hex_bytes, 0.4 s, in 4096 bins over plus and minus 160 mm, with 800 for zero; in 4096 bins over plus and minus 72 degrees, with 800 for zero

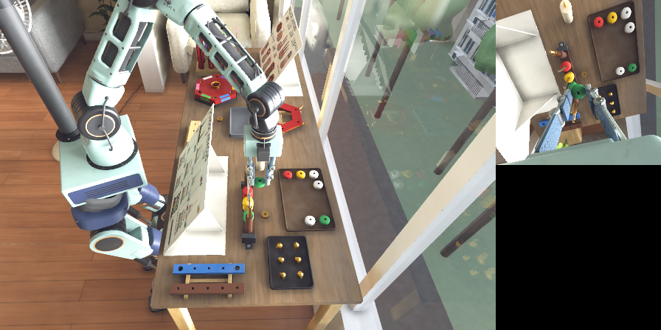R 50 709 568, 0 100 0, 100 0 2, 33. Base. Camera 921, 2 75 66, 100 -2 0

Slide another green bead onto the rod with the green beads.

6BF6B676C8008077FFCD7800800800
